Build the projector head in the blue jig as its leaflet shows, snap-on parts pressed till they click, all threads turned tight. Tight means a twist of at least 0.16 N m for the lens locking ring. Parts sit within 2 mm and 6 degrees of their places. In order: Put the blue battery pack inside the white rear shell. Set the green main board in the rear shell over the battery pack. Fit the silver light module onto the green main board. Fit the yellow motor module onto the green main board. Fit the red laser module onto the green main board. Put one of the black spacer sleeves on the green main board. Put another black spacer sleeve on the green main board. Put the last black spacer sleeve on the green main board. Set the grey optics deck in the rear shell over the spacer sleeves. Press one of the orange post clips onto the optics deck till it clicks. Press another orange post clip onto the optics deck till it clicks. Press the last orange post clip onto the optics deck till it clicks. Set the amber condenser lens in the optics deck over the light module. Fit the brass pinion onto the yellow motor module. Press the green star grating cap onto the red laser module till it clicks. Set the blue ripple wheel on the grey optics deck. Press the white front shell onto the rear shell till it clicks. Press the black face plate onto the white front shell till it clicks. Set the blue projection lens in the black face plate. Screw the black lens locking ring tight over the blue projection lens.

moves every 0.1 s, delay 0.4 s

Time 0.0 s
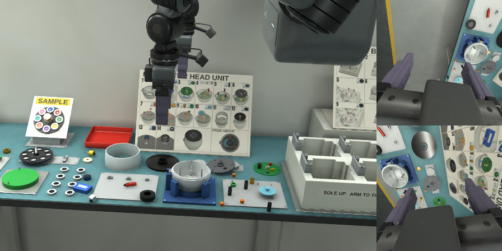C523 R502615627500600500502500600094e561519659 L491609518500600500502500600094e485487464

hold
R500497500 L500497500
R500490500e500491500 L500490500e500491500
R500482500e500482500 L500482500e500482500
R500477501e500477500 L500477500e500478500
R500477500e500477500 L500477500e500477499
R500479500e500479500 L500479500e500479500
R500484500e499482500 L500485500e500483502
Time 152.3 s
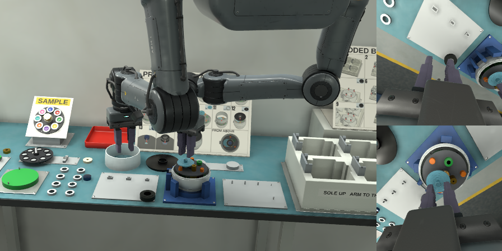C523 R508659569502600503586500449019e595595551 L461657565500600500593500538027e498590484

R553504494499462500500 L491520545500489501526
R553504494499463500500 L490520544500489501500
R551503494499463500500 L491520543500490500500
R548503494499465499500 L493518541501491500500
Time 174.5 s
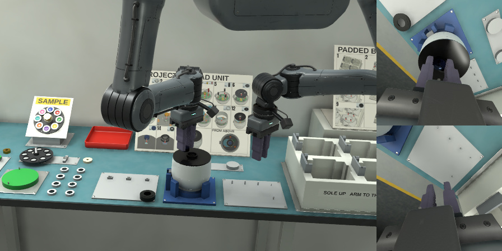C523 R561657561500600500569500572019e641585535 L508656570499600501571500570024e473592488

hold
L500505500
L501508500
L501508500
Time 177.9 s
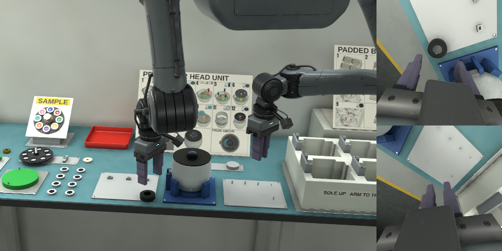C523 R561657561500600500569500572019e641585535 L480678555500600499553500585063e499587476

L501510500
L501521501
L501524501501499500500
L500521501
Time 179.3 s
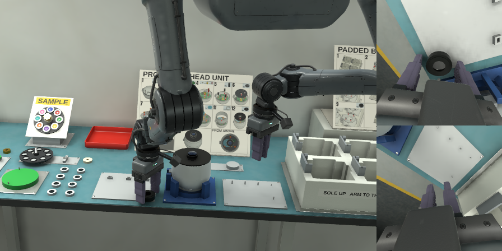C523 R561657561500600500569500572019e641585535 L479691555500600500552500585063e501589481

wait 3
L500489501
L501476501
L506465502
L511457505
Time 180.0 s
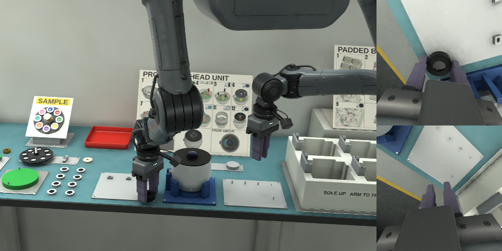C523 R561657561500600500569500572019e641585535 L479691555500600500552500585045e501589481

L515452508
L518451510
L523455512
L527462513500497500500
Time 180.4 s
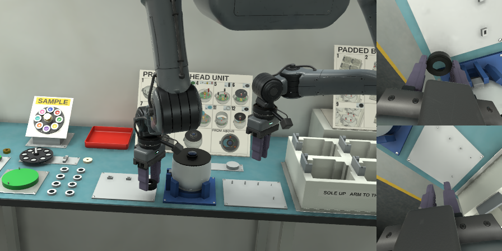C523 R561657561500600500569500572019e641585535 L481679556500600500552500585045e500587477

L528476513500483500500
L525489512500468499500
L521495510499458499500
L517496508499454500500
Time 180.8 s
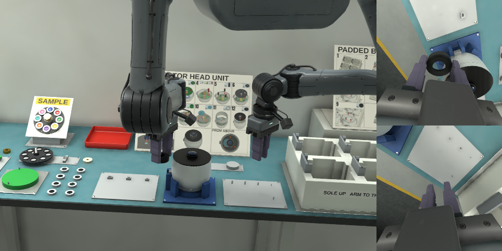C523 R561657561500600500569500572019e641585535 L490658561500600500552500586045e485587473

L513497507500453500500
L513499507500452500500
L515500507500453500500
L514500508500453500500
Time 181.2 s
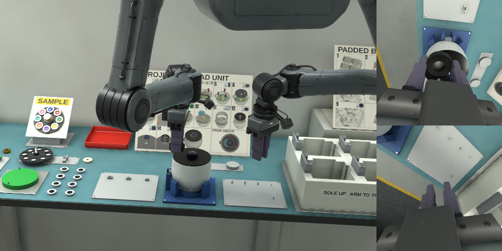C523 R561657561500600500569500572019e641585535 L501653565500600500494500600045e470591487

L513500506500455500500e501503518
L512502506500460500500e505502512
L508509504500471500500e517503500
L505515503500483500500e528503489
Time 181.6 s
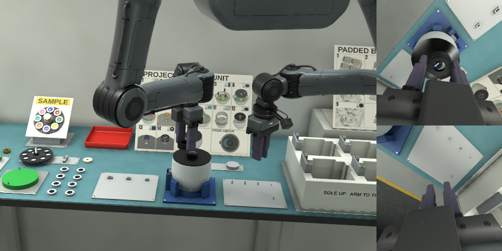C523 R561657561500600500569500572019e641585535 L507652568500600500435500576045e468592495

L502513500500493500500e522502489
L500506499
L499502500
L499501500500500500500
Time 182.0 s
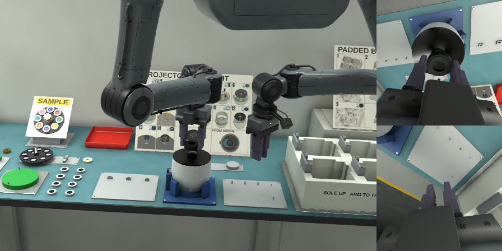C523 R561657561500600500569500572019e641585535 L512656570500600500405500532045e475594498

L500500500
hold
L500500500
L500503500
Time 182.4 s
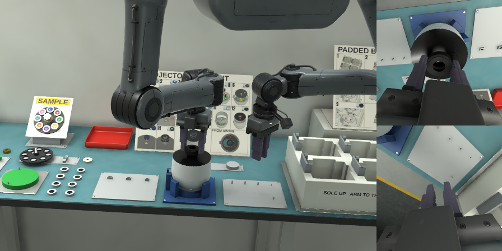C523 R561657561500600500569500572019e641585535 L511658570500600500405500530045e478594497

L500507500
L501508500
L500506499
L500503499
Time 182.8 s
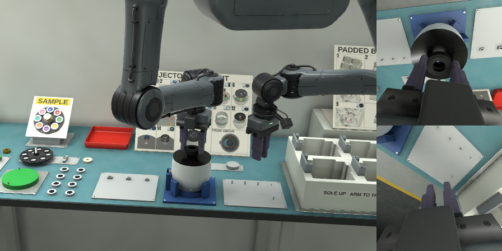C523 R561657561500600500569500572019e641585535 L511658570500600500405500530045e478594497

hold
hold
L500502499500508500500
L500502499500518500500
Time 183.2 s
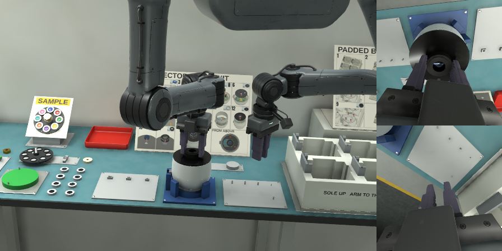C523 R561657561500600500569500572019e641585535 L512661570500600500405500530045e483594495

L499502499500530500500
L499502499500540500500
L499502500500548500500
L499502500500553500500
L499502500500555501500
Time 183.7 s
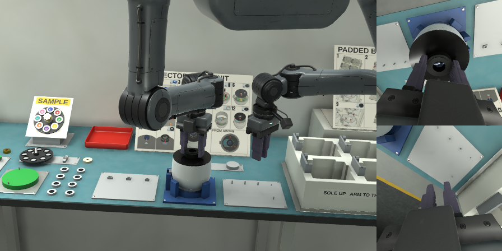C523 R561657561500600500569500572019e641585535 L512661570500600500409500542045e482594494

L499502500500556501500
L499502500500557500500
L499502500501556500500
L499502501501556500500
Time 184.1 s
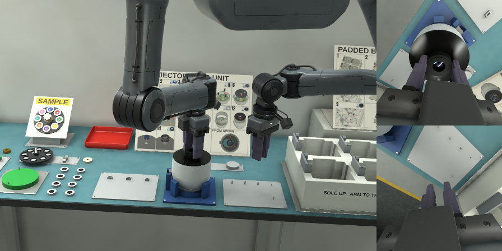C523 R561657561500600500569500572019e641585535 L512661570501600500457500590045e479593491

L499502501500556500500
L499502501500556500500
L499502501501556501500
L499502501501556501500
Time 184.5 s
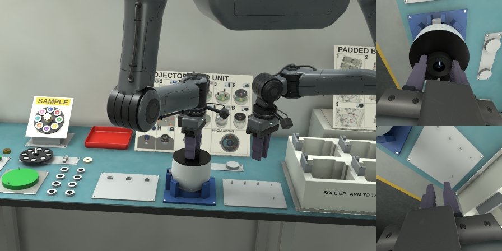C523 R561657561500600500569500572019e641585535 L512661570500600500540500592045e477592488

L500502501500557500500
L500502501500557500500
L500502501500556500500
L500502501500556501500
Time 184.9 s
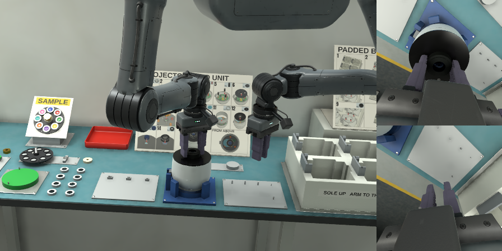C523 R561657561500600500569500572019e641585535 L512661570500600501598500520045e475592488

L500502501501556501500
L500502501501556500500
L500502501500557500500e496503518
L500501501500557501500
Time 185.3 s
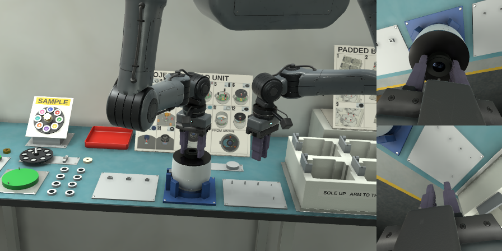C523 R561657561500600500569500572019e641585535 L511661570501600500586499448045e476592489

L500501501501556501500
L500501501501556500500e491501515
L499501501500556500500e497501507
L499501501500556501500e497500504
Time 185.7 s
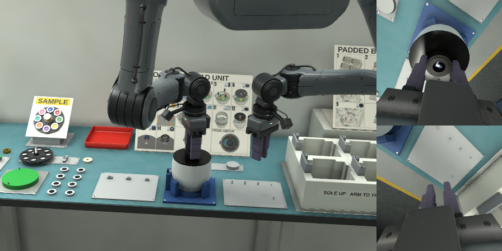C523 R561657561500600500569500572019e641585535 L512661570500600500517500402045e476593495

L499501501501556501500e495499502
L499501501500557500500e496500500
L499501500500556500500e497500502
L499501500500551500500e495500502
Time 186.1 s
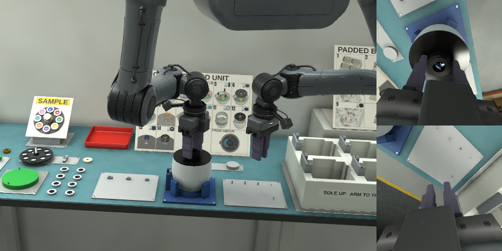C523 R561657561500600500569500572019e641585535 L512661570500600500437500422045e475594500

L499501501501544500500e497500500
L499501501501534500500e497500499
L499501501500524501500
L499501501500512501500
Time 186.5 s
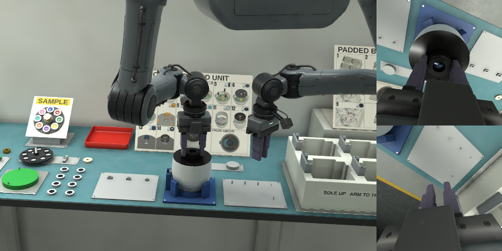C523 R561657561500600500569500572019e641585535 L512661570500600500400500496045e474594501

hold
hold
L499500501500500500513
L499499501500499500500e500499495
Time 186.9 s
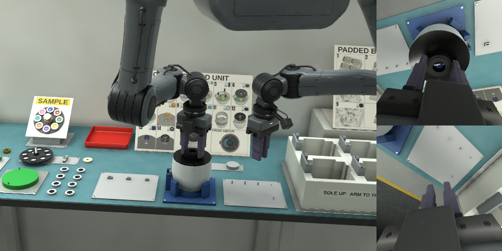C523 R561657561500600500569500572019e641585535 L512661570500600500412500547045e475594501

L499499501501492500500e499498492
L499499500501483500500
L499500499500471500500
L500500500500461500500
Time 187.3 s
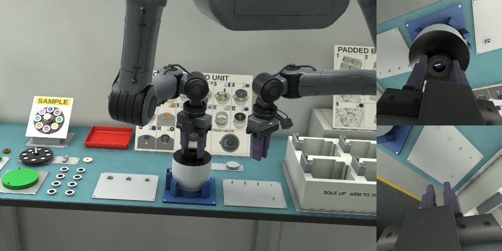C523 R561657561500600500569500572019e641585535 L512661570501600500413501549045e475594501

L501500500500453500500
L500500500500447500500
L500500500500445500500
L499500500500445500500
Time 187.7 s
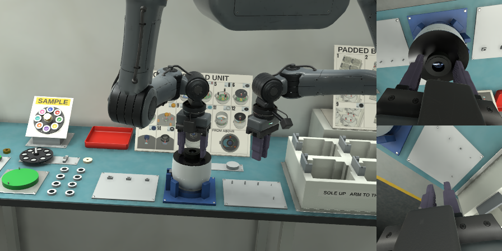C523 R561657561500600500569500572019e641585535 L511661570500600500403500525058e475594497

L499500500500445500500
L500500500500445500500
L500500500500445500500
L500500500500445500500
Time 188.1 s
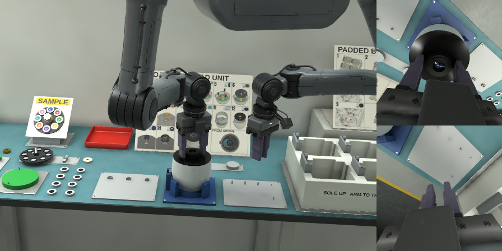C523 R561657561500600500569500572019e641585535 L512661570500600500414500449058e476593492

L500500500500445500500
L500500500500445500500
L500500500500445500500
L500500500500445500500
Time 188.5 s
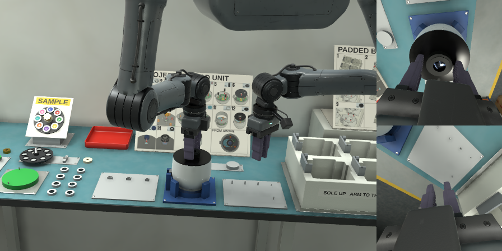C523 R561657561500600500569500572019e641585535 L511661570500600500482500402058e476592489

L500500501500445500500
L500500501500445500500
L500500500500445500500
L500500500500445500500
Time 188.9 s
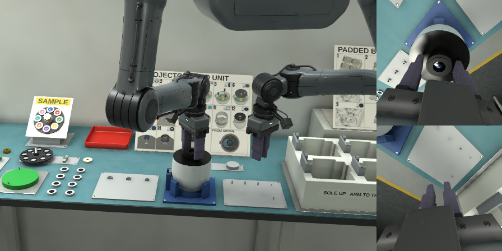C523 R561657561500600500569500572019e641585535 L512661570500600500562500421058e476592488

L500500500500445500500
L500500500500445500500e511503510
L500500500499445500500
L500500500499445500500
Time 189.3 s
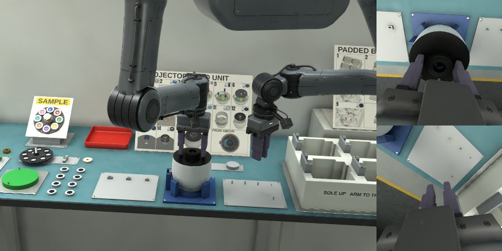C523 R561657561500600500569500572019e641585535 L511661570500600501600500495058e477592489

L499500500500445500500
L500500500500445500500e511501505
L500501500500445500500e502501502
L499500500500445500500e499501502
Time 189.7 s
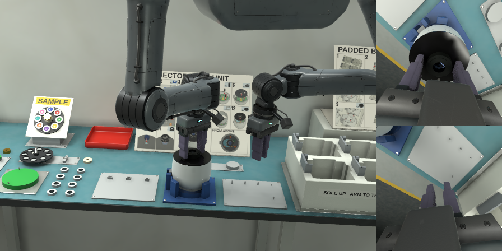C523 R561657561500600500569500572019e641585535 L512661570500600500569500572058e482593493

L499500500500445500500e498500501
L500500501500446500500e499499500
L500500500500450500500e500499500
L500500500500456500500e501500500
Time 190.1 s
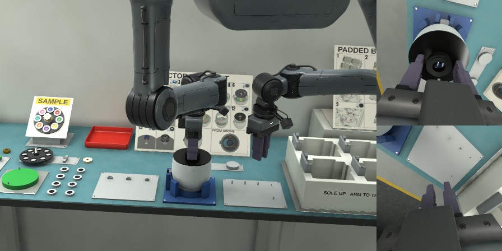C523 R561657561500600500569500572019e641585535 L512661570500600500492500600058e486594495

L500500500500467500500e499500499
L500500500500478500497
L500500500500488500500
L501500500
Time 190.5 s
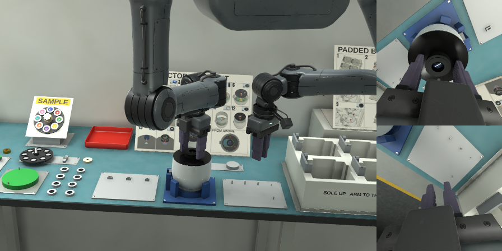C523 R561657561500600500569500572019e641585535 L511661571500600500422500562058e486594495

hold
hold
L500500500500500500497
hold
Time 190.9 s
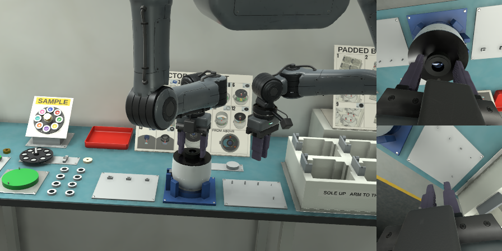C523 R561657561500600500569500572019e641585535 L511661571500600500404500529058e486594496

L500500500500500500497
hold
L500500500500501500497
hold
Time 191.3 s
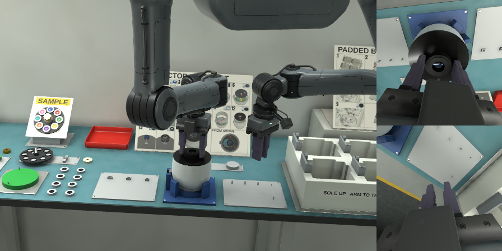C523 R561657561500600500569500572019e641585535 L511661570500600500404500529052e486594495

L500500500500500500497
hold
L500500500500500500497
L500500500500500500497
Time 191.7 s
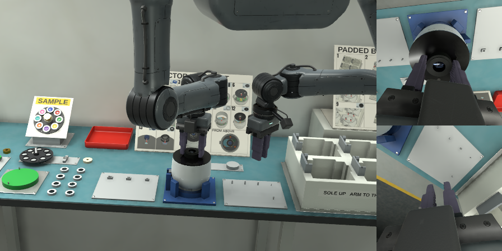C523 R561657561500600500569500572019e641585535 L511661570500600500405500530046e486594495

hold
L500500500500500500497
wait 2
L500500500500508500500
L500500500500518500500
L500500500500529500500
L500500500500539500500
L500500500500548500500
L500500500500553500500
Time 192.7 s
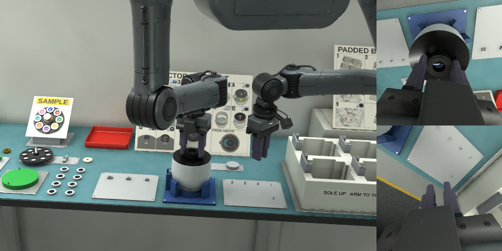C523 R561657561500600500569500572019e641585535 L511661570500600500406500535046e486594495

L500500500500555500500
L500500500500555500500
L500500501500555500500
L499500501500555500500
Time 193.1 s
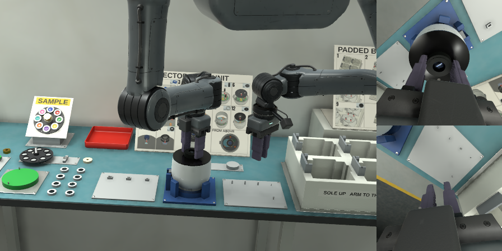C523 R561657561500600500569500572019e641585535 L511661570500600500440500580046e482593493

L499500501501555500500
L500501501501555500500
L500501500500555500500
L500501500500555500500
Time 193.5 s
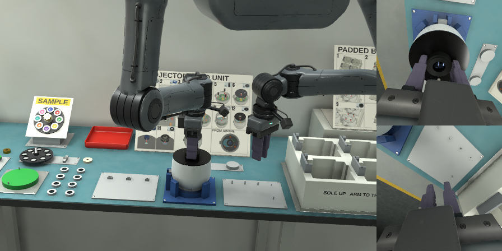C523 R561657561500600500569500572019e641585535 L512661570500600500531500595046e478592489

L500501500501555500500
L500501500501556500500
L500501501500555500500
L500501501500555500500
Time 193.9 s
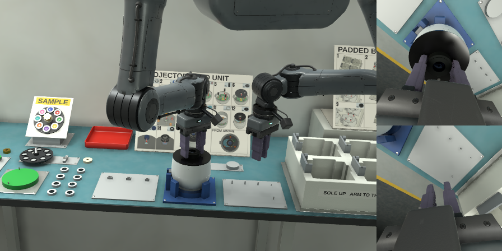C523 R561657561500600500569500572019e641585535 L511661570500600500587500549046e476592488

L500501500500555500500
L500501500500555500500
L501501500500555501500
L501501500501555501500
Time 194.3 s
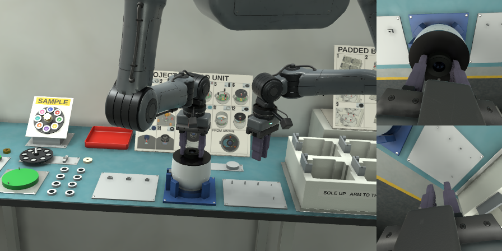C523 R561657561500600500569500572019e641585535 L511661570500600500594500467046e476592489

L500501500500555500500e496503517
L500501501500555500500
L500501501500556500500
L500501501500556500500e493501515
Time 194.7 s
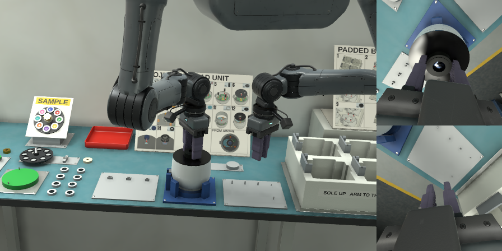C523 R561657561500600500569500572019e641585535 L511661570500600500527500404046e475593493

L500501500500555500500e494501508
L500501500500555500500e496501502
L500502500500555500500e496500501
L500502500500554500500e496500500
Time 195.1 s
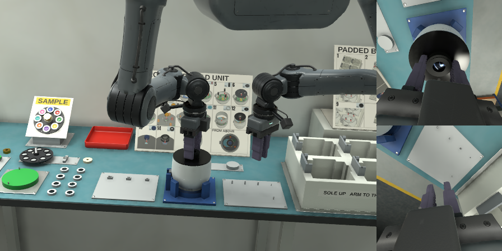C523 R561657561500600500569500572019e641585535 L511661570500600500454500411046e474594499

L500502500500550500500e496500500
L500502500500543500500e495500502
L500502500500533500500e495500502
L500502500500522500500e496500500
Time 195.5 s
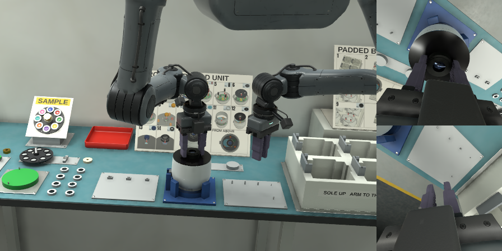C523 R561657561500600500569500572019e641585535 L511661570500600500403500476046e474594501

L500502500500511500500
L499502500500503500500
hold
hold
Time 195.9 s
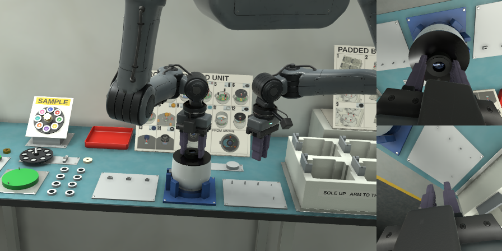C523 R561657561500600500569500572019e641585535 L512661570500600500409500541046e474594501

L500501500500499500512
L500500500500498500500
L500500500500491500500
L500500500500481500500
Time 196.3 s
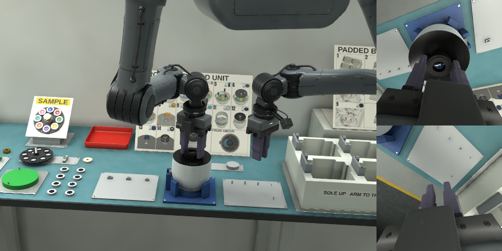C523 R561657561500600500569500572019e641585535 L512661570500600500414500550046e474594501

L500500500500470500500
L500500500500461500500
L500499500501453500500
L500499500501447500500
L500500500500445500500
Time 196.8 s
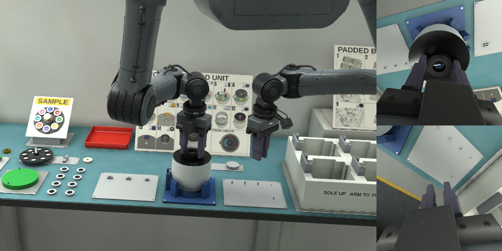C523 R561657561500600500569500572019e641585535 L511661570500600500407500538054e474594500

L500500500500445500500
L500500500500445500500
L500500500500445500500
L501500500500445500500
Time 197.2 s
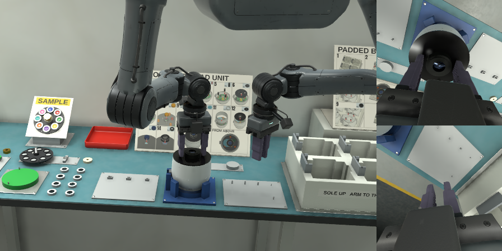C523 R561657561500600500569500572019e641585535 L511661570500600500405500469058e475593494

L500500500500445500500
L500500500500445500500
L500500500500445500500
L500500501500445500500
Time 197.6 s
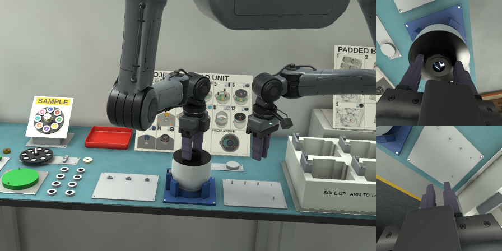C523 R561657561500600500569500572019e641585535 L511661570500600500461500408058e476592490

L500500500500445500500
L499500500500445500500
L500500500500445500500
L500500501500445501500
